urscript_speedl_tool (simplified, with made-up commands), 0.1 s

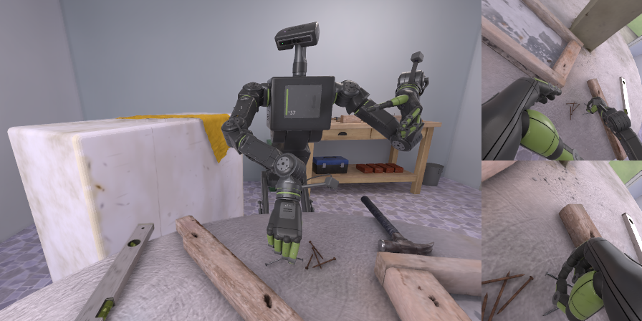R 114 367 437, 0 100 0, -26 0 -96, 0, tips 18 39 106, 19 52 108, 7 44 66, -10 40 59, -21 40 53. L 426 59 653, -90 40 -14, -32 -42 85, 96, tips 15 12 123, 21 -106 124, 4 -106 125, -13 -107 122, -28 -104 102. Camera 395, 0 27 96, 100 2 0

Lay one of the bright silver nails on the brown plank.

right: speedl(in_tool([-0.032, 0.004, -0.082, 0.00, 0.00, 0.00]), a=5)
right: rq_move(255)
right: set_thumb([0.000, 0.000, 0.000])
right: set_index([0.000, 0.000, 0.000])
right: set_middle([0.000, 0.000, -0.010])
right: set_ring([0.000, 0.000, 0.000])
right: set_little([-0.004, 0.012, -0.009])
left: speedl(in_tool([0.000, 0.000, 0.000, 0.00, 0.00, 0.00]), a=5)
left: rq_move(0)
left: set_thumb([0.000, 0.000, 0.000])
left: set_index([0.000, 0.000, 0.000])
left: set_middle([0.000, 0.000, 0.000])
left: set_ring([0.000, 0.000, 0.000])
left: set_little([0.000, 0.000, 0.000])
